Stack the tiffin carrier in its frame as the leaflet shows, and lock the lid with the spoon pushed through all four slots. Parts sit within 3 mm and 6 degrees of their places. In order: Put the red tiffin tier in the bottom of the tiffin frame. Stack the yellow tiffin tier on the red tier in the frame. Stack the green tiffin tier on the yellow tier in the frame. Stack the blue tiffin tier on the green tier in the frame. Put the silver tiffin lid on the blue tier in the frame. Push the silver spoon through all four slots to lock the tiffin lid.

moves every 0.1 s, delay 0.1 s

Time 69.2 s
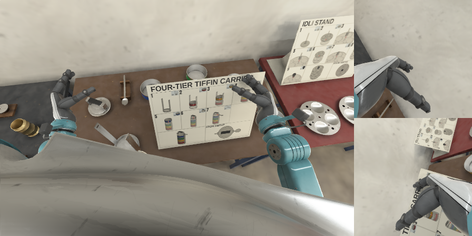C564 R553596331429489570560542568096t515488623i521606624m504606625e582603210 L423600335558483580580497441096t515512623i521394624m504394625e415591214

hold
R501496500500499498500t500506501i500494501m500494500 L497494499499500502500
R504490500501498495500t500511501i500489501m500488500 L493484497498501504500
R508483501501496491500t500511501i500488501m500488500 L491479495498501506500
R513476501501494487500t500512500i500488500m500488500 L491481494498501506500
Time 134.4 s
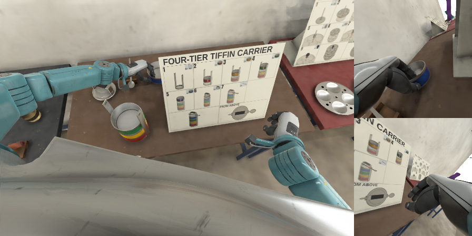C564 R580620307506591541563465569013t515533624i521561625m505560625e603593210 L471644377540591513443535426005t515464624i521444626m505443626e404572303

Lm500506500
Lt500497499i500505498m500501499
Lt501490496i499508497m500502498
L499495500t502483493i499510495m500503497
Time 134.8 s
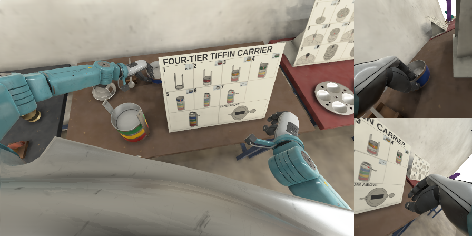C564 R580620307506591541563465569013t515533624i521561625m505560625e603593210 L470644377540591513443535426000t515464625i521450625m505447625e404572303

L498487501t503480492m500504498
L492476502500500500500i499506497
L484468502t503482493
L477462502
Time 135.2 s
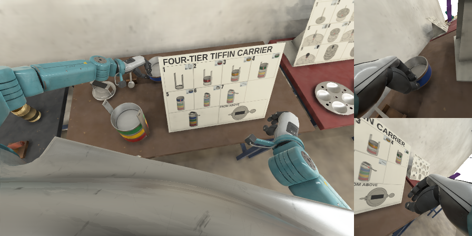C564 R580620307506591541563465569013t515533624i521561625m505560625e603593209 L467635377540591513443535426000t514463624i520452625m504447625e399564303

L472460500
L471462495
L473468489500501500500
L478476487
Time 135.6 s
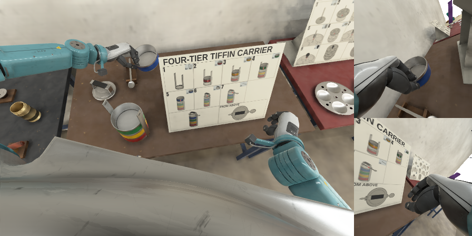C564 R580620307506591541563465569013t515533624i521561625m505560625e603593209 L455620375539591513443535426000t514463624i520452625m504447625e388551299

L485484490
L492491494
L496495497
hold
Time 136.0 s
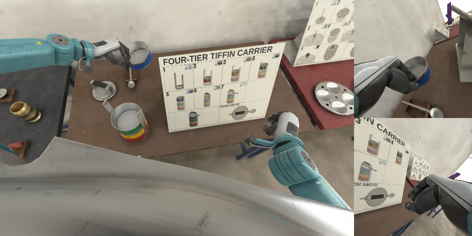C564 R580620307506591541563465569013t515533624i521561625m505560625e603593209 L451615372540591512443535426000t514463624i520452625m504447625e384547296

hold
hold
hold
B495505500
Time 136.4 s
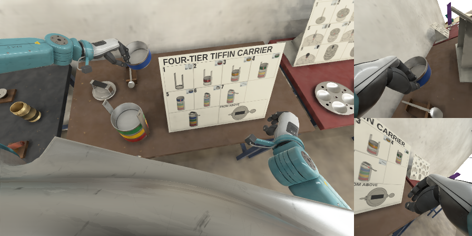C564 R580620307506591541563465569013t515533624i521561625m505560625e603593209 L451615372540591512443535426000t514463624i520452625m504447625e384547296

B487513501
Lt504481493i500505497 B477523501
B469531501
B464538501
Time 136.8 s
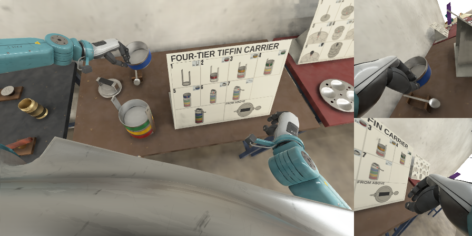C564 R580620307506591541563465570013t515533624i521561625m505560625e603593209 L451615372539591512443535426000t514463624i521452625m504447625e384547296

B460542502
B457544502
B457544502
B460541502
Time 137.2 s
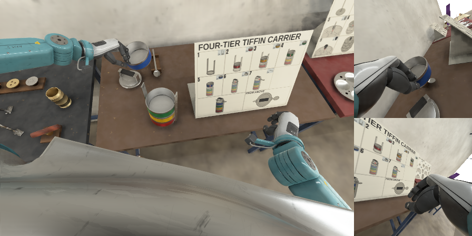C564 R580620307506591541563465569013t515533624i521561625m505560625e604593210 L451615372540591512443535426000t514463624i521452625m504447625e384547296

B464537501
Lt504481493i500505498m500505497 B470531501
B478523501
B487514501
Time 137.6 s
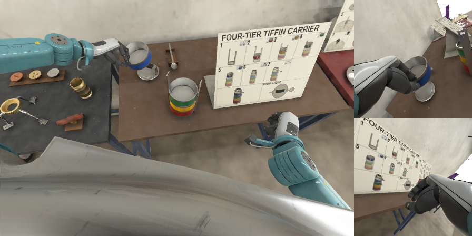C564 R580620307506591541563464569013t515533624i521561625m505560625e605593211 L451615372540591512443535426000t514463624i521452625m504447624e386547297

hold
hold
hold
hold
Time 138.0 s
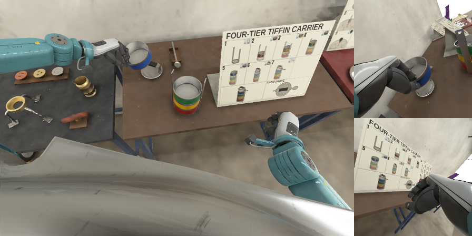C564 R580620307506591541563465569013t515533624i521561625m505560625e603593209 L451615372540591512443535426000t514463624i521452625m504447624e384547296

hold
hold
hold
L502502490
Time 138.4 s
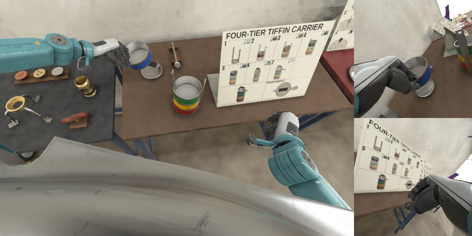C564 R580620307506591541563465569013t515533624i521561625m505560625e603593209 L451615372540591512443535426000t514463624i521452625m504447624e384547296

L503504478499500501500
L504507467
L506508460498501502500
L507510455497501502500
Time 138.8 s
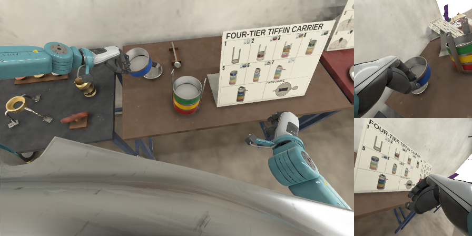C564 R580620307506591541563465569013t515533624i521561625m505560625e603593209 L453618360538592510442532425000t514463624i521452625m504447624e380545291

L507508454498501502500
L507509454498501502500
L507507454497501502500t505480493i499504498m500504498
L508504454497501502500
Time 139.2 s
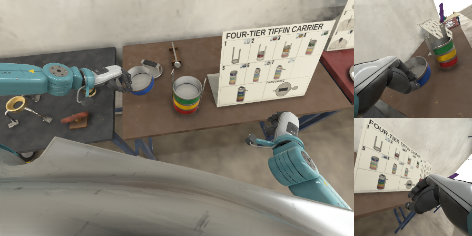C564 R580620307506591541563465569013t515533624i521561625m505560625e603593210 L455622340535593507440528425000t515463624i521452625m504447624e377541286

L510499455497501503500
L513489459496501503500
L516480466496501504500e494493489
L518475479496501504500e497497494
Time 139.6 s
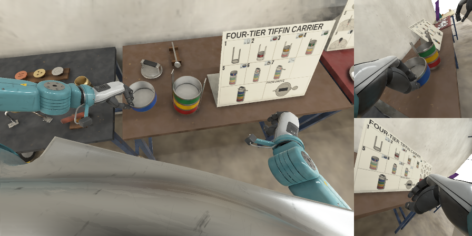C564 R580620307506591541563465569013t515533624i521561625m505560625e603593209 L461618323530595503439522424000t515462624i521451625m504447624e374538282

L521474489496501503500e501497504
L525477497498501502500e508499516
L528483499498501501500
L531489500498501501500
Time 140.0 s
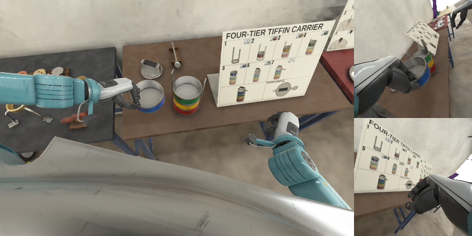C564 R580620307506591541563465569013t515533624i521561625m505560625e603593210 L470609320527596498437516424000t515462624i521451625m504447624e377538287

L532491501
L533493501
L532495501500500500500
L532496501499500501500
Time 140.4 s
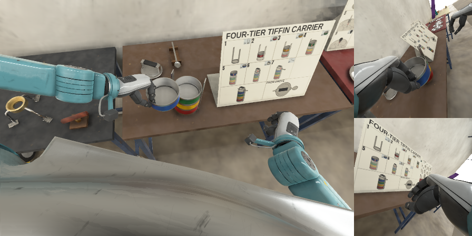C564 R580620307506591541563465569013t515533624i521561625m505560625e603593210 L484606320526597497436514424000t515462624i521451625m504447624e387539301

L531497501
L526498501
L518499501e519501515
L509499500
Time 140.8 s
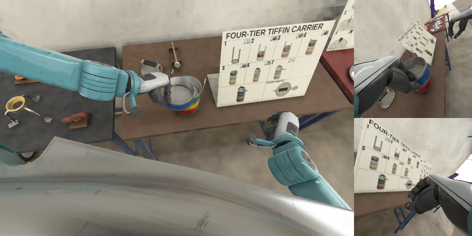C564 R580620307506591541563465569013t515533624i521561625m505560625e603593209 L494605321525597495436513424000t515462624i521451625m504447624e395541309

L504499500
L501500500
Lt503480492
hold
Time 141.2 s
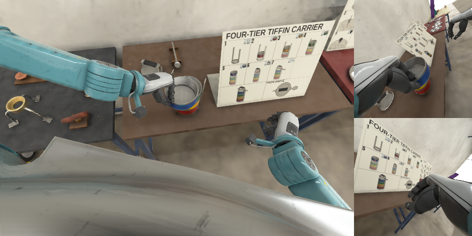C564 R580620307506591541563465569013t515533624i521561625m505560625e603593209 L496605321525597496436513424000t515462624i521451625m504447624e398541312

hold
hold
L504501508500500501500
L507502515
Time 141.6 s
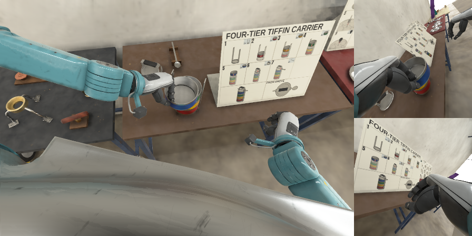C564 R580620307506591541563465569013t515533624i521561625m505560625e603593210 L496606322524597496436513424000t515462624i521451625m504447624e399541312

L510503520
L509504522500500500500
L509506522
L508506521500500500500
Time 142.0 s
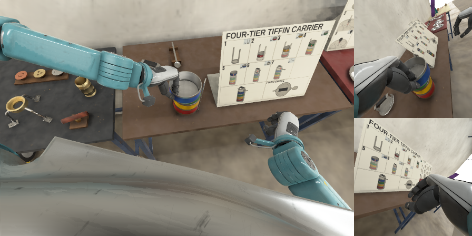C564 R580620307506591541563465569013t515533624i521561625m505560625e603593210 L500608331524597495436512424000t515462624i521451625m504447624e403540315

L506506517
L504504512
L502502506
L501501503
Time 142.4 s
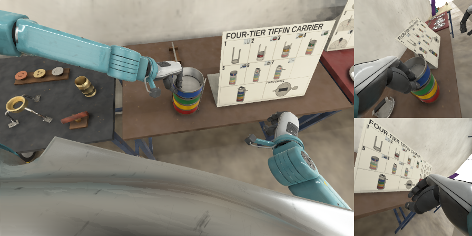C564 R580620307506591541563465569013t515533624i521561625m505560625e603593209 L502610336523597495436512424000t515462624i521451625m504447624e406541317

L500500501
hold
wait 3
L500500500
L499501500500500499500
